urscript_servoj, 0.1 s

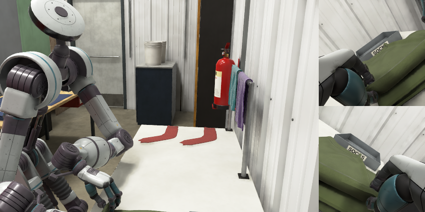R joints 6 13 56 121 58 -74 -37, 423 -606 870, 34 -1 -94, 94 0 34, 3, tips 22 51 151, 29 74 154, 6 73 154. L joints 59 -9 -91 105 -20 -104 78, 421 -367 862, 33 -6 -94, -93 16 -34, 4, tips 23 -50 151, 30 -75 154, 6 -73 153. Torso joints 490. Base. Camera 727 -1261 1502, -12 96 -26, 99 13 0
servoj([0.1093, 0.2208, 0.9734, 2.1051, 1.0189, -1.2973, -0.6490]) # right
rq_move(249) # right
set_thumb([0.022, 0.051, 0.151]) # right
set_index([0.029, 0.074, 0.154]) # right
set_middle([0.006, 0.073, 0.154]) # right
servoj([1.0266, -0.1498, -1.5914, 1.8333, -0.3446, -1.8208, 1.3552]) # left
rq_move(247) # left
set_thumb([0.023, -0.050, 0.151]) # left
set_index([0.030, -0.075, 0.154]) # left
set_middle([0.006, -0.073, 0.153]) # left
set_torso([0.490])
set_base([0.000, 0.000, 0.0000])

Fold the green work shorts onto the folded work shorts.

rq_move(255) # right
set_thumb([0.025, 0.074, 0.141]) # right
set_index([0.029, 0.055, 0.147]) # right
set_middle([0.007, 0.064, 0.150]) # right
servoj([1.0264, -0.1506, -1.5865, 1.8330, -0.3363, -1.8227, 1.3501]) # left
rq_move(255) # left
set_thumb([0.025, -0.072, 0.141]) # left
set_index([0.029, -0.056, 0.147]) # left
set_middle([0.007, -0.066, 0.150]) # left
set_base([0.000, 0.000, -0.0001])
